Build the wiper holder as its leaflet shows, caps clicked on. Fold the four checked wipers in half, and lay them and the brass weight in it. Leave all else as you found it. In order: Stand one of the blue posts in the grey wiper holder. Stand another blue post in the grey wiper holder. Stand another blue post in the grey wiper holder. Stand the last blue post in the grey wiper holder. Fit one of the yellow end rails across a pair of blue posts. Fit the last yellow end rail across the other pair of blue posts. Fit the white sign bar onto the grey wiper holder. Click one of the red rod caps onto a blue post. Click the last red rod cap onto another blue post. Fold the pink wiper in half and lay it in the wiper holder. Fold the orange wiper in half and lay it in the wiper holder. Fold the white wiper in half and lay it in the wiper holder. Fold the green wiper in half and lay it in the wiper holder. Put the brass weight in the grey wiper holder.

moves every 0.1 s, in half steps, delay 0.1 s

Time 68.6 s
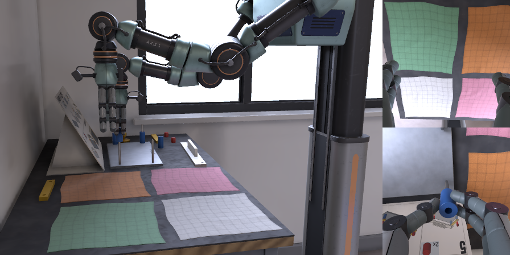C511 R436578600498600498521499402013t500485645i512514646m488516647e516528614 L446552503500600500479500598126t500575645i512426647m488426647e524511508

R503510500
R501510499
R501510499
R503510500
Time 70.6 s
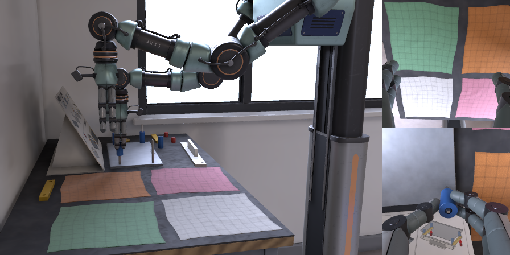C511 R436590600498600498521499402013t500484645i512514646m488516647e517528613 L446552503500600500479500598126t500575645i512426647m488426647e524511508

R504508498
R503510500
R503510500
R503510500
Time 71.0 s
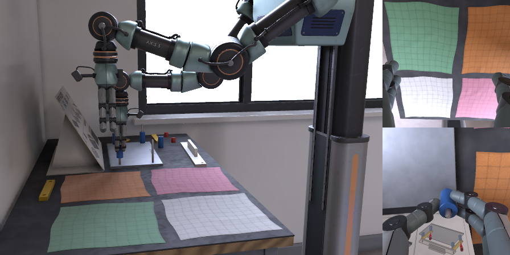C511 R436593600498600498521499402013t500484645i512514646m488516647e516528613 L446552503500600500479500598126t500575645i512426647m488426647e524511508

R504510498
R504510498
R504510498
R503510500
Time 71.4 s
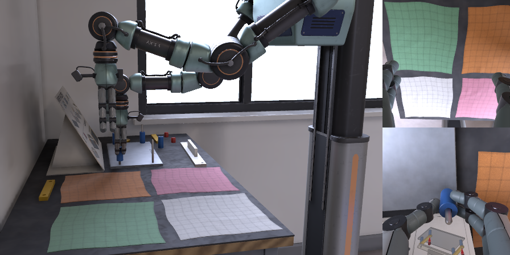C511 R436595600498600498521499402013t500484645i512514646m488516647e516528613 L446552503500600500479500598126t500575645i512426647m488426647e524511508

R503510500
R503510500
R504508498
R504508498
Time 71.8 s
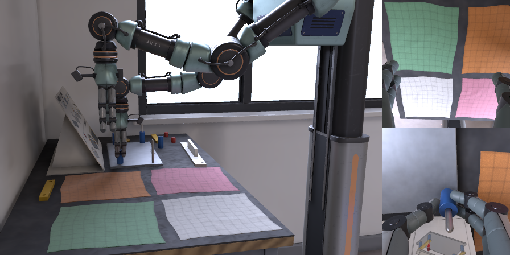C511 R436598600498600498521499402013t500484645i512514646m488516647e516527612 L446552503500600500479500598126t500575645i512426647m488426647e524511508

R504510498
R503508500
R503496500
hold
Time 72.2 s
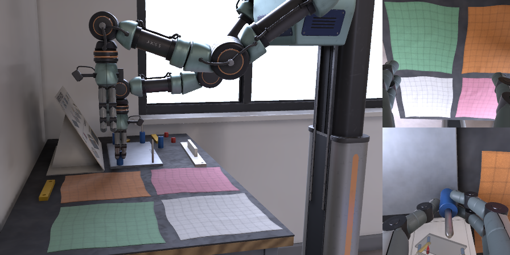C511 R436599600497600498521499402013t500484645i512514646m488516647e515527612 L446552503500600500479500598126t500575645i512426647m488426647e524511508

hold
hold
hold
hold
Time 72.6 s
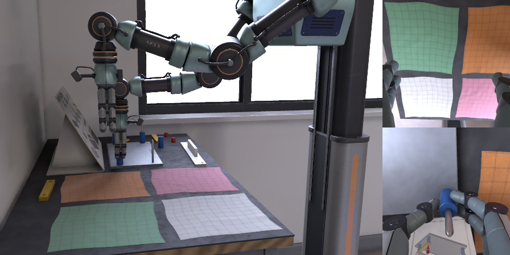C511 R436599600498600498521499402013t500484645i512514646m488516647e516527612 L446552503500600500479500598126t500575645i512426647m488426647e524511508

Rt500510496i500493497m500491497
R503498500t500502499i500498499m500498499
Rt500499500i500501500m500501500
Rt500498500i500502500m500502500
Rt500497500i500503500m500503500
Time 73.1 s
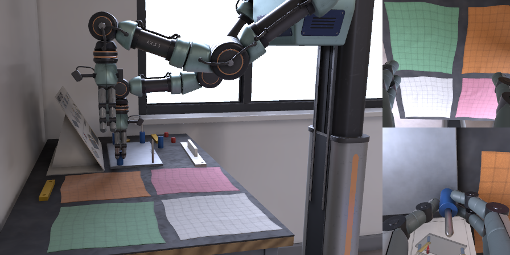C511 R436599600498600498521499402016t500483645i512515646m488517647e516527612 L446552503500600500479500598126t500575645i512426647m488426647e524511508

Rt500495500i500506500m500505500
Rt500486500i500515500m500514499
Rt500488500i500513500m500511499
Rm500508500
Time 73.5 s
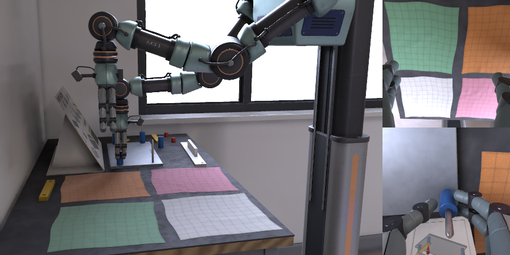C511 R436599600498600498521499402028t500477645i512521646m488523647e516527612 L446552503500600500479500598126t500575645i512426647m488426647e524511508

hold
hold
hold
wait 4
R504482498t500498500i500502500m500501499
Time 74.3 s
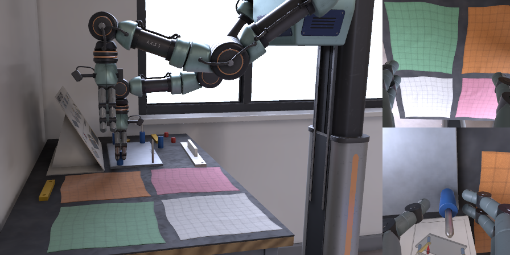C511 R436599600498600498521499402045t500468645i512530646m488531647e516527612 L446552503500600500479500598126t500575645i512426647m488426647e524511508

R504464498
R503446500m500501500
R503434500
R501426501
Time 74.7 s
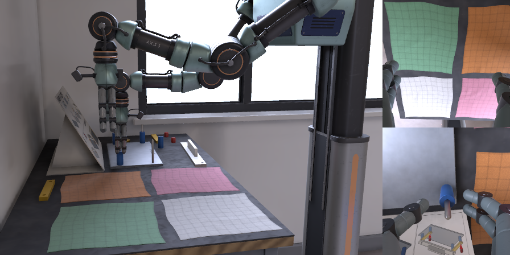C511 R436591599497600498521499402048t500467645i512532646m488532646e517528613 L446552503500600500479500598126t500575645i512426647m488426647e524511508

R505426507
R511438521
R521460540
R526482558
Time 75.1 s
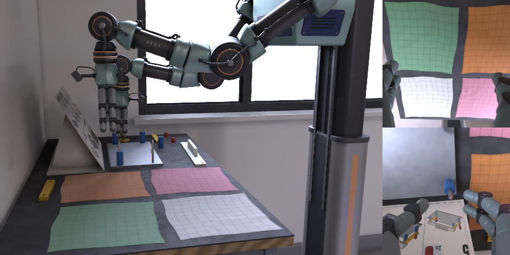C511 R437578602497600498521499402048t500467645i512532646m488532647e517528615 L446552503500600500479500598126t500575645i512426647m488426647e524511508

R530494572
R534502576
R536502577501500499500
R534502576
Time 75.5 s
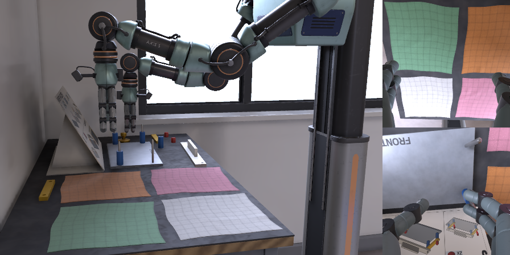C511 R443577617498600498521499402048t500467645i512532646m488532647e522530627 L446552503500600500479500598126t500575645i512426647m488426647e524511508

R533500575501498499500
R534502576
R534502576501500499500
R536500574
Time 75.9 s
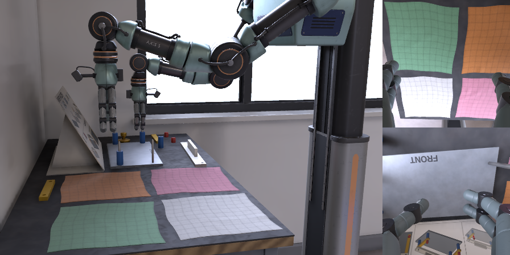C511 R450578633498600499522499402048t500467645i512532646m488532647e529529643 L446552503500600500479500598126t500575645i512426647m488426647e524511508

R534500573
R534500576
R534502576501500499500
R534504576
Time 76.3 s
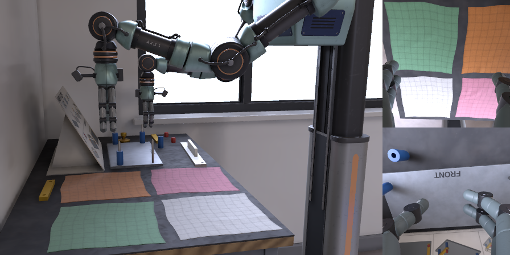C511 R457579648499600499521500402048t500467645i512532646m488532647e536523658 L446552504500600500479500598126t500575645i512426647m488426647e524511508

R534508573
R531518570
R531530565
R526536558
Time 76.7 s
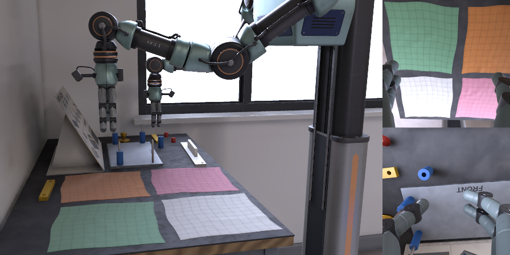C511 R463582663500600500521500402048t500467645i512532646m488532647e541515670 L446552504500600500479500598126t500575645i512426647m488426647e524511508

R524538554
R519530541500500500500
R517522529
R511510515
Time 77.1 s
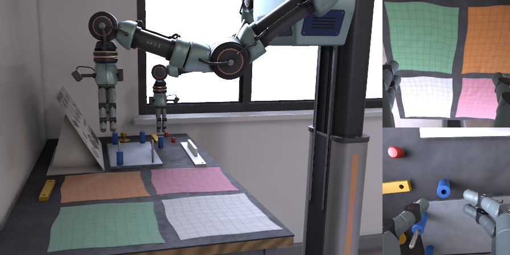C511 R467589673500600499521499402048t500467645i512532646m488532647e545512674 L446552504500600500479500598126t500575645i512426647m488426647e524511508

hold
hold
hold
R501504499t500505500i500496500m500495500
R501514499
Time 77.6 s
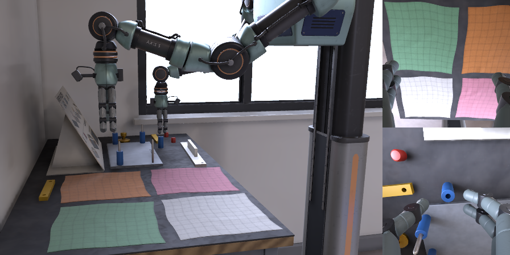C511 R467590675500600500521500402048t500467645i512532646m488532647e545512675 L446552503500600500479500598126t500575645i512426647m488426647e524511508

R503524497t500505500i500496500m500495500
R503528497t500501500i500499500m500499500
R501530499t500507499i500495500m500495499
R501532499t500502499i500499500m500498499
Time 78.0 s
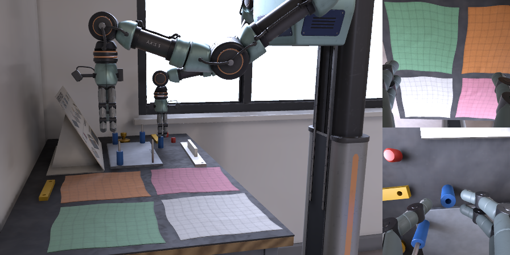C511 R467596675500600499521499402039t500472645i512528646m488527647e544515672 L446552503500600500479500598126t500575645i512426647m488426647e524511508

R503526497t500508498i500495499m500494499
R503518497t500498501i500500501m500501501
R501508499m500502501
Ri500501501
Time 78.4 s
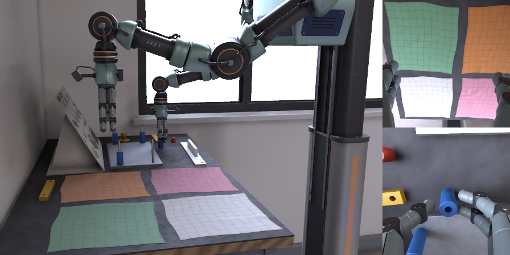C511 R467601675500600500521500402032t500476645i512525646m488524646e543518668 L446552503500600500479500598126t500575645i512426647m488426647e524511508

hold
Rt500499500
Rt500505500i500495500m500495500
Ri500494500
Rt500506500i500494500m500495500
Rt500506500i500494500m500495500
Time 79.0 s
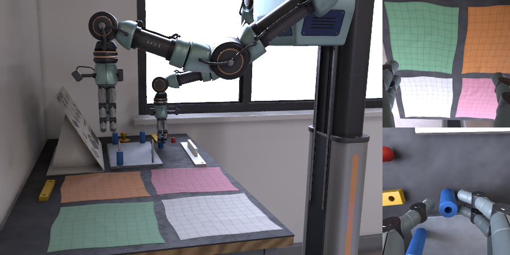C511 R467602674500600500521500402029t500476646i512523647m488523647e543518668 L446552504500600500479500598126t500575645i512426647m488426647e524511508

Rt500505500i500494500m500495500
Rt500505500i500494500m500495500
Rt500505500i500494500m500495500
Rt500501500i500494500m500498500
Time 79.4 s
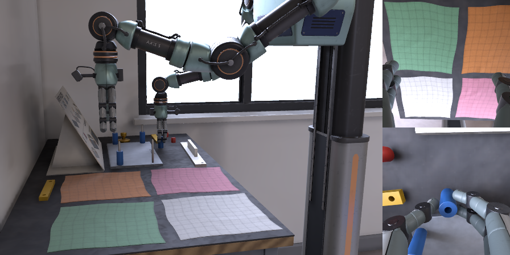C511 R467602674500600500521500402018t500482646i512516647m488518647e543518668 L446552504500600500479500598126t500575645i512426647m488426647e524511508

Rt500506497i500495498m500495498
Rt500512495i500491496m500491497
Rt500518492i500488494m500488495
Rt500516493
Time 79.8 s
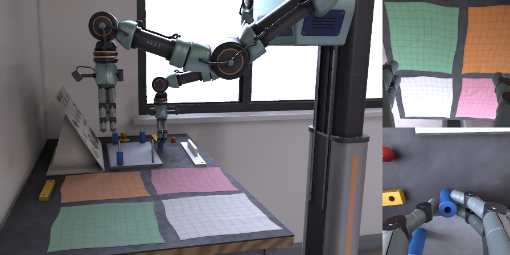C511 R467602675500600500521500402015t500484645i512514647m488516647e543518668 L446552503500600500479500598126t500575645i512426647m488426647e524511508

Rt500516493i500487495m500487495
hold
hold
R503482497
R503466497
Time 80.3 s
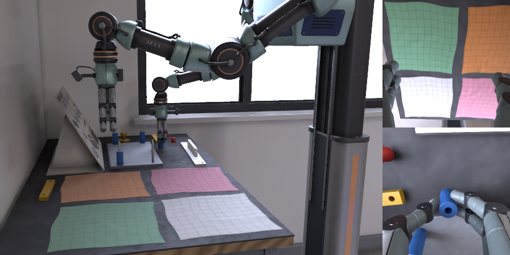C511 R467602674500600500521500402013t500485645i512514647m488516646e543518668 L446552503500600500479500598126t500575645i512426647m488426647e524511508

R503448497
R501438496
R501428493
R501424490
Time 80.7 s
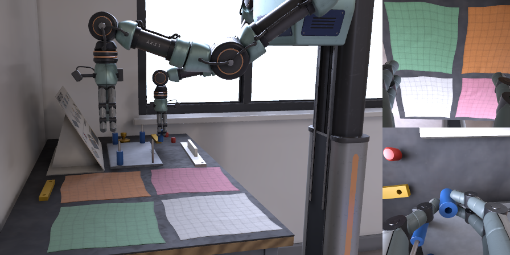C511 R467593674500600500521500402013t500485645i512514647m488516646e545513673 L446552504500600500479500598126t500575645i512426647m488426647e524511508

R502428483
R500442473
R499456459
R498468448
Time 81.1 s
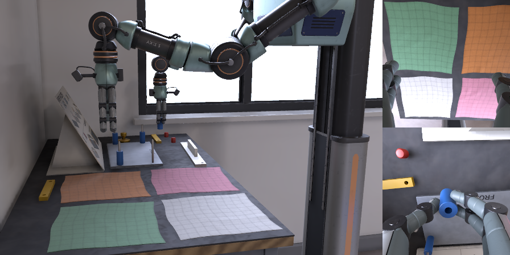C511 R467579671500600500521500402013t500485645i512514647m488516646e545505679 L446552504500600500479500598126t500575645i512426647m488426647e524511508

R497480434
R497490425
R497496419
R497498419
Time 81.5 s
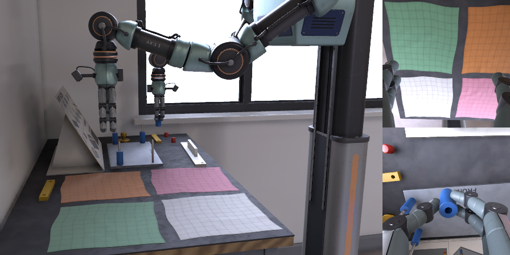C511 R466575659500600500521500402013t500485645i512514647m488516646e544510675 L446552503500600500479500598126t500575645i512426647m488426647e524511508

R495498421
R497496419
R497496419
R497496419
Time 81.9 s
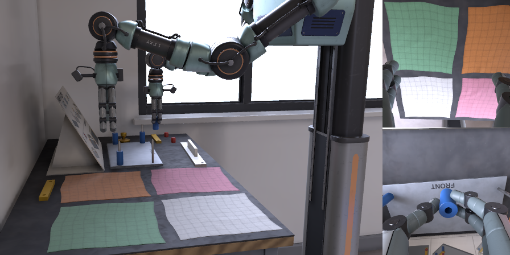C511 R464575642500600500521500402013t500485645i512514647m488516646e542522662 L446552503500600500479500598126t500575645i512426647m488426647e524511508

R497498419
R497496419
R497498419
R497496422
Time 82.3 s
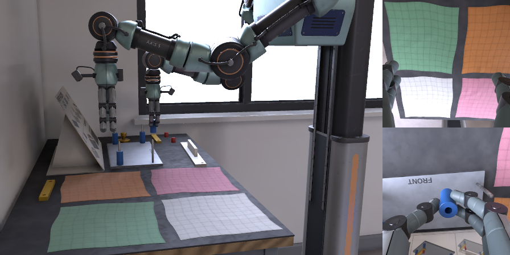C511 R463575626500600500521500402013t500485645i512514647m488516646e539531646 L446552503500600500479500598126t500575645i512426647m488426647e524511508

R497498425
R497498431
R498498445
R500496457
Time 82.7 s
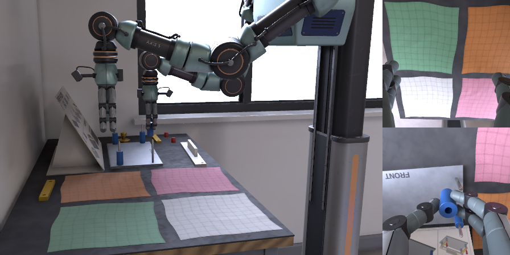C511 R462575611500600500521500402013t500485645i512514647m488516646e538536629 L446552503500600500479500598126t500575645i512426647m488426647e524511508

R501498477
hold
hold
hold
